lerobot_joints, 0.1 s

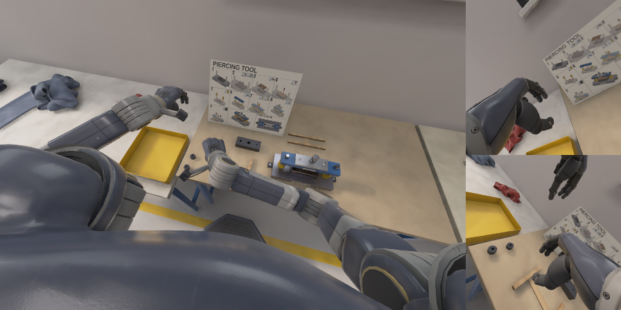R joints -9 31 -72 99 -9 -77 56, 355 175 141, 17 14 -97, 84 50 22, 46, tips 15 16 124, 24 77 125, 6 78 125, -10 40 66, -21 39 60. L joints 91 74 -99 125 29 -50 53, 471 311 252, 34 3 -94, -94 -6 -34, 43, tips 15 -18 124, 24 -75 126, 6 -75 126, -10 -40 66, -21 -39 59. Torso joints 711. Base. Head 14 62. Camera 95 17 693, 45 11 -88, 24 -97 0
{"right_j1.pos": -8.8, "right_j2.pos": 31.3, "right_j3.pos": -72.1, "right_j4.pos": 99.5, "right_j5.pos": -9.2, "right_j6.pos": -77.1, "right_j7.pos": 56.0, "right_grip.pos": 48, "right_thumb_x.pos": 14.9, "right_thumb_y.pos": 16.1, "right_thumb_z.pos": 124.3, "right_index_x.pos": 23.7, "right_index_y.pos": 77.4, "right_index_z.pos": 125.2, "right_middle_x.pos": 6.4, "right_middle_y.pos": 77.8, "right_middle_z.pos": 125.0, "right_ring_x.pos": -9.9, "right_ring_y.pos": 40.2, "right_ring_z.pos": 66.3, "right_little_x.pos": -21.4, "right_little_y.pos": 39.0, "right_little_z.pos": 59.5, "left_j1.pos": 91.2, "left_j2.pos": 73.9, "left_j3.pos": -98.8, "left_j4.pos": 124.9, "left_j5.pos": 29.1, "left_j6.pos": -50.3, "left_j7.pos": 53.4, "left_grip.pos": 45, "left_thumb_x.pos": 14.8, "left_thumb_y.pos": -17.7, "left_thumb_z.pos": 124.3, "left_index_x.pos": 23.8, "left_index_y.pos": -75.5, "left_index_z.pos": 125.5, "left_middle_x.pos": 6.1, "left_middle_y.pos": -75.4, "left_middle_z.pos": 125.6, "left_ring_x.pos": -9.9, "left_ring_y.pos": -39.9, "left_ring_z.pos": 65.7, "left_little_x.pos": -21.4, "left_little_y.pos": -38.9, "left_little_z.pos": 59.3, "t1.pos": 710.8, "forward.pos": 0.0, "left.pos": 0.0, "turn_left.pos": 0.0, "pan.pos": 14.2, "tilt.pos": 62.0}

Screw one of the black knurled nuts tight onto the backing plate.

{"right_j1.pos": -24.2, "right_j2.pos": 41.6, "right_j3.pos": -66.0, "right_j4.pos": 85.7, "right_j5.pos": 1.3, "right_j6.pos": -77.0, "right_j7.pos": 57.5, "right_grip.pos": 49, "right_thumb_x.pos": 15.0, "right_thumb_y.pos": 15.6, "right_thumb_z.pos": 124.2, "right_index_x.pos": 23.7, "right_index_y.pos": 77.2, "right_index_z.pos": 125.9, "right_middle_x.pos": 6.4, "right_middle_y.pos": 78.0, "right_middle_z.pos": 125.0, "right_ring_x.pos": -9.2, "right_ring_y.pos": 40.2, "right_ring_z.pos": 65.9, "right_little_x.pos": -21.2, "right_little_y.pos": 38.9, "right_little_z.pos": 59.2, "left_j1.pos": 91.4, "left_j2.pos": 73.8, "left_j3.pos": -99.0, "left_j4.pos": 124.9, "left_j5.pos": 29.0, "left_j6.pos": -50.1, "left_j7.pos": 53.4, "left_grip.pos": 45, "left_thumb_x.pos": 14.3, "left_thumb_y.pos": -17.0, "left_thumb_z.pos": 124.3, "left_index_x.pos": 23.8, "left_index_y.pos": -75.5, "left_index_z.pos": 125.5, "left_middle_x.pos": 6.1, "left_middle_y.pos": -75.4, "left_middle_z.pos": 125.6, "left_ring_x.pos": -9.9, "left_ring_y.pos": -40.3, "left_ring_z.pos": 65.5, "left_little_x.pos": -20.9, "left_little_y.pos": -39.0, "left_little_z.pos": 59.1, "t1.pos": 711.5, "forward.pos": 0.0, "left.pos": 0.0, "turn_left.pos": 0.0, "pan.pos": 14.2, "tilt.pos": 61.9}
